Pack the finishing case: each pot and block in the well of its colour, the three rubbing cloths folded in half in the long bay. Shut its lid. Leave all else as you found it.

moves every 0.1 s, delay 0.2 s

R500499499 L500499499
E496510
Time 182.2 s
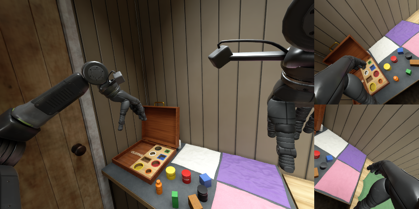C510 R555535300500600500564500576096t515488623i521606624m504606625r487607622l472604602e586508220 L472536357500600500436500424096t515512623i521394624m504394625r487393622l472396602e399529307 E541504

E488536
R501499498 E477568
L501498498 E468594
E465601
E470588
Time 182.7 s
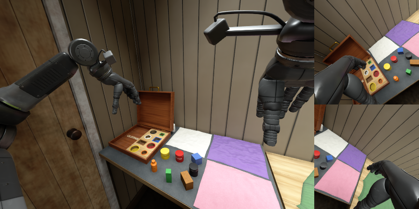C520 R551531303500600500560500580096t515488623i521606624m504606625r487607622l472604602e587504225 L465532356500600500440500420096t515512623i521394624m504394625r487393622l472396602e395525301 E537514

E481556
hold
hold
hold
hold
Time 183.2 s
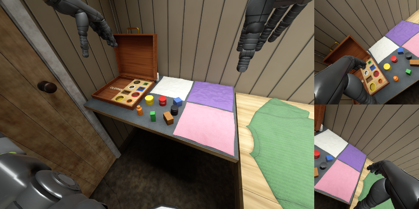C542 R542523311500600500550500587096t515488623i521606624m504606625r487607622l472604602e587496238 L450524352500600500450500413096t515512623i521394624m504394625r487393622l472396602e387517290 E530535

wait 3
R500495498e499499502 L500495498e499496498
R499488497501500500500e499495503 L500488497501500500500e498487495
R499480496e499488502 L500480496e498478493
R500476496e497483501 L500475496e499472492
R501473497e495482501 L500472498e501469493
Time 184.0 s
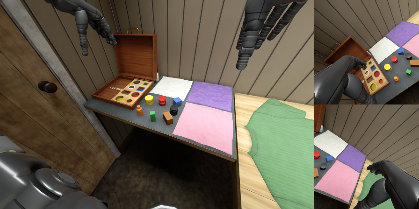C541 R543522312500600500550500587096t515488623i521606624m504606625r487607622l472604602e588499240 L451524353500600500450500413096t515512623i521394624m504394625r487393622l472396602e388518290 E530535

R501474499e495482501 L500473499e501471494
R501477500e496482500 L501477500e500474495
R501480500e496482500 L501479500e499475495
R501480500e497482499 L501480500e499476496
R501479500e497481499 L501479499e499476496
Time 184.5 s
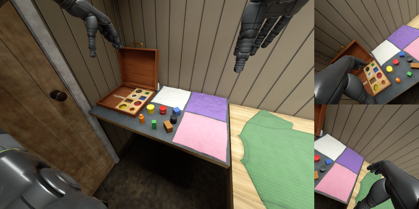C539 R546522317500600500550500587096t515488623i521606624m504606625r487607622l472604602e590501245 L454523359500600501450501413096t515512623i521394624m504394625r487393622l472396602e392514292 E530535

R501479499e497481499 L501479499e499476497
R501481499e497482500 L501479500e500477497
R502481500e497483500 L502481500e500478498
R502481501e497482501 L502480500e500478498
R501480500e498482501 L502480500e500478499
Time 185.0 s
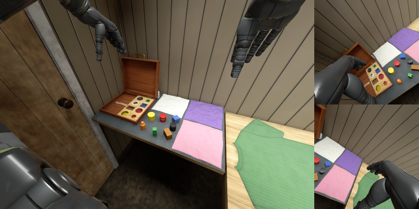C537 R549524322500600500550500587096t515488623i521606624m504606625r487607622l472604602e591505250 L457525364500600500450500413096t515512623i521394624m504394625r487393622l472396602e395514296 E530535

R501480500e498482501 L501480500e500478499
R502483500e499483501 L501482500500500500500e499479499
R502488499e501486502 L502488500e498483500
R502495499
R502499500499500500500
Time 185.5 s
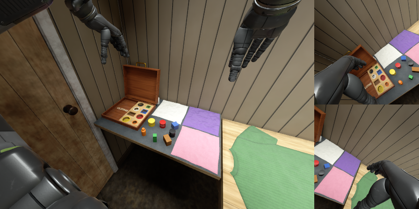C535 R551526326500600500550499587096t515488623i521606624m504606625r487607622l472604602e593507253 L459527368500600500450500413096t515512623i521394624m504394625r487393622l472396602e397514298 E530535

L500499499
R500498499500500500500 L500497499500500500500
hold
hold
R500499498500500501500
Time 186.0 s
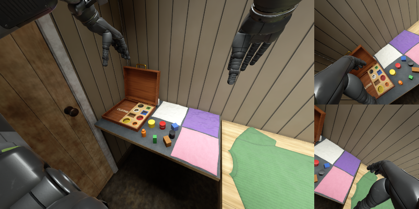C535 R551527326500600500550500587096t515488623i521606624m504606625r487607622l472604602e593507253 L459529368500600500450500413096t515512623i521394624m504394625r487393622l472396602e396513298 E530535

R498501499500499503500
R494504500500498506500
R490506499499497510500e505505501
R486507498499496514500e507506500
R482507497498496518500e509509500
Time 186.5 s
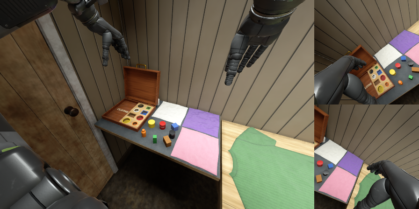C535 R549529326494600499548504588096t515488623i521606624m504606625r487607622l472604602e594508254 L459529368500600500450500413096t515512623i521394624m504394625r487393622l472396602e396513298 E530535

R479507496498496522500e511512501
R475505495497496526500e513514500
R473501492496496530500e515516499
R471496490495496534500e516518499
R471489488493498537500e517520498
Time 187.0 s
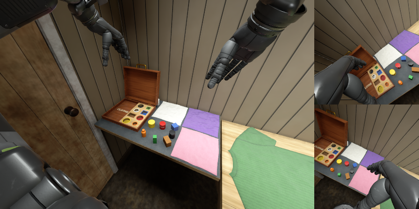C535 R536532324456590493536524590096t515488623i521606624m504606625r487607622l472604602e599514254 L459529368500600500450500413096t515512623i521394624m504394625r487393622l472396602e396513298 E530535

R474481487491499540500e517522498
R479472486489501543500e518524496
R486464487486502546500e519526494
R496457489483504549500e519528493
R508451493480505550500e519529491
